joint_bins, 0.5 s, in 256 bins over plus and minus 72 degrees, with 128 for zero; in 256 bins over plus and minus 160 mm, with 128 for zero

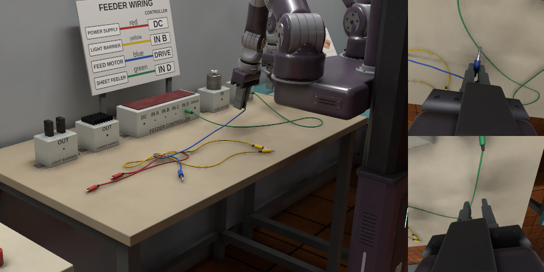R joints 19 38 28 86 1 28 -20, 455 -325 103, 0 1 -100, 1 -100 -1, 28. L joints -38 57 -11 118 139 -10 -102, 402 -49 95, 19 0 -98, 0 -100 0, 13. Torso joints 819. Base. Camera -644 1423 613, 60 -73 -33, -77 -64 2

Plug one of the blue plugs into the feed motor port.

128 127 128 129 128 128 129 75 128 128 128 129 127 129 129 0 128 150 48 128
